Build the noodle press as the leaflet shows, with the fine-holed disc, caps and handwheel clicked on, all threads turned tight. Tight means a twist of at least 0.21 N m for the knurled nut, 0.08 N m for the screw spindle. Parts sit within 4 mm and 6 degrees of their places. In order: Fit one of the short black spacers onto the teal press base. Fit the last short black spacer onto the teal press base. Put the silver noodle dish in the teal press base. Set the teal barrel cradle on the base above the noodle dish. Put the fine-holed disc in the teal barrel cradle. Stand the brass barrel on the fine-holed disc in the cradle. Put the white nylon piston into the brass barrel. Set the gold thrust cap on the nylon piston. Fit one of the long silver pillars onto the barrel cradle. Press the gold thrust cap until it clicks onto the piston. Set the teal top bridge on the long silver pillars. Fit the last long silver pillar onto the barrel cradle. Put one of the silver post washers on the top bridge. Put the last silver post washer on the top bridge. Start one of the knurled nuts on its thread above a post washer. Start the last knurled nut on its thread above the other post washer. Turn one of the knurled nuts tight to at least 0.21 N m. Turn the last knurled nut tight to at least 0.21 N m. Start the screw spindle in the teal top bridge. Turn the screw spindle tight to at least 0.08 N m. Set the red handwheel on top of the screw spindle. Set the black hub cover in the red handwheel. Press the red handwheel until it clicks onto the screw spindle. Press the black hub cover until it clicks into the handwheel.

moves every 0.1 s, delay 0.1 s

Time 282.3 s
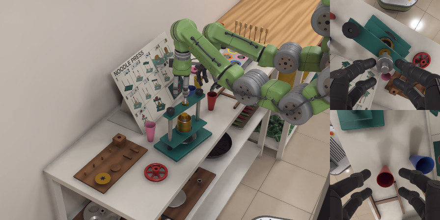C539 R550771631500600500432500574045t518469646i518531647m482531647r482469647e619716596 L517743580500600500499500400030t518523646i518477647m482478646r482522646e572706532

L505499491500443500500
L506499492500443500500
L508499493500443500500
L509499494500443500500
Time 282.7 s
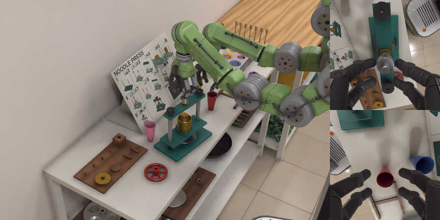C539 R550771631500600500432500574045t518469646i518531647m482531647r482469647e619716596 L518743577500600500573500432030t518523646i518477647m482478646r482522646e573709530

L509499496500447500500
L506500497500466500500
hold
L501499499500498500500
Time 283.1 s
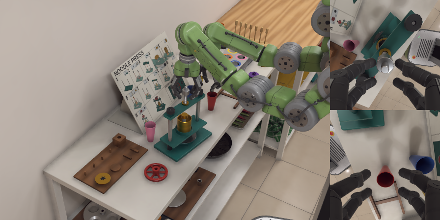C539 R550771631500600500432500574045t518469646i518531647m482531647r482469647e619716596 L521743576500600500600500495030t518523646i518477647m482478646r482522646e575709528

hold
Lt500498500i500503499m500502500r500498500
Lt500492500i500505499m500504500r500493500
Lt500490500i500505500m500504500r500491500
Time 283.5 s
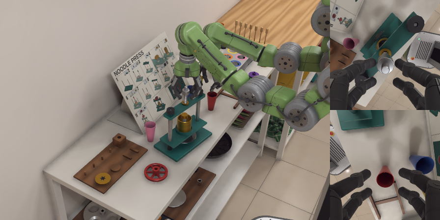C539 R550771631500600500432500574045t518469646i518531647m482531647r482469647e619716596 L521743576500600500600500497029t518523646i518478647m482478646r482522646e575709528

Re499501501 Lt500501500i500499500m500504500r500496500e500496499
Lm500504500r500496500
Lm500504500
L500500498500504500500t500499500i500501500m500502500r500501500
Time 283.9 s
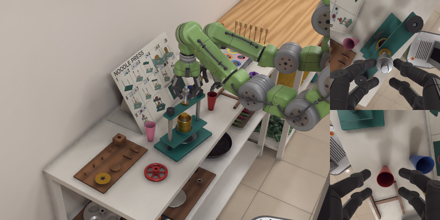C539 R550771631500600500432500574045t518469646i518531647m482531647r482469647e619716596 L521743576500600500600500496027t518521647i518478647m482483646r482515646e576707528

L497499499500523500500t500495499i500506499m500504499r500496499
L495499501500545500500t500491497i500511496m500509496r500491496
L493500502500556500500t500489496i500514495m500512495r500487495
L494500504501558500500m500509496r500491496
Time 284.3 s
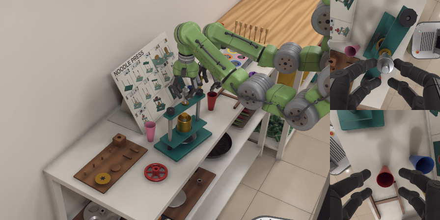C539 R550771631500600500432500574045t518469646i518531647m482531647r482469647e619716596 L520744576500600500594500465024t519520646i518480646m482488645r482511645e575706528

L495499505501559500500t500490497i500514496r500495498
L496499506500559501500
L498500507500559501500
L500500508500559500500
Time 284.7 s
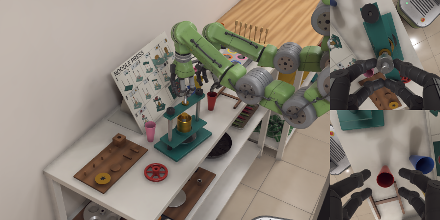C539 R550771631500600500432500574045t518469646i518531647m482531647r482469647e619716596 L517744579500600500536500407023t519519646i518480646m482493643r482506643e573701530

L502500507500559500500
L504500507501558500500
L506500506501558500500
L507500505500559500500
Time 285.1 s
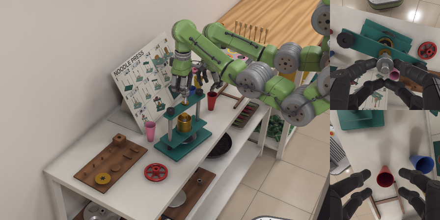C539 R550771631500600500432500574045t518469646i518531647m482531647r482469647e619716596 L517744582500600500454500411023t519519646i518480646m482493643r482506643e573697531

L509500504500559500500
L510500502500559500500
L510500500500559500500e505499499
Re498502501 L510500498500558500500e506501498
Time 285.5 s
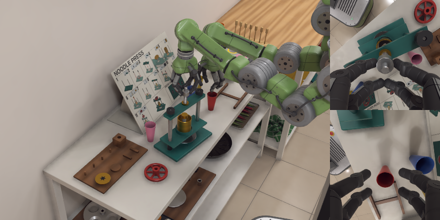C539 R550771631500600500432500574045t518469646i518531647m482531647r482469647e619716596 L520745585500600500403500477023t519519646i518481646m482493643r482506643e576694532

L510500496500558500500e506503496
L509500494500559500500e506504496
Re499501501 L508500493500559500500e505502495
L507500491500559500500e505503494
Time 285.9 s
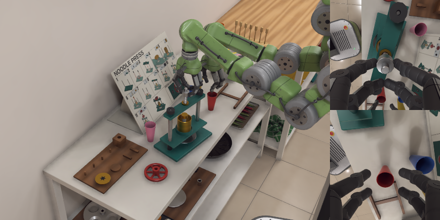C539 R550771631500600500432500574045t518469646i518531647m482531647r482469647e619716596 L524745584500600500418500557023t519519646i518481646m482493643r482506643e578695530

L505500490500558500500
L503500490500559500500e502501494
L501500490500559500500e501501495
L500500490500559500500e500501495
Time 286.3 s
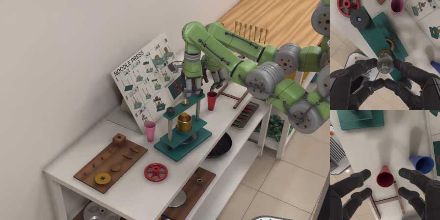C539 R550771631500600500432500574045t518469646i518531647m482531647r482469647e618717596 L525746581500600500489500599023t519519647i518481646m482493643r482506643e581696527

L498500490500559500500e499502496
Re499502501 L496500491500559500500e498498497
L494500492500559500500e496497498
Re499502501 L494500494500555500500e496495499
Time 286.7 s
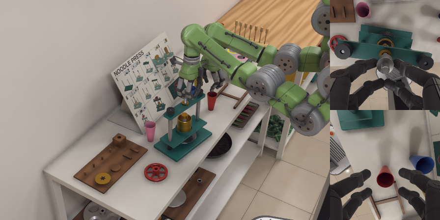C539 R550771631500600500432500573045t518469646i518531647m482531647r482469647e618717596 L524746577500600500567500574023t519519647i518481646m482493643r482506643e581696525

L496500496500535500500
hold
L501499498500502500500
hold
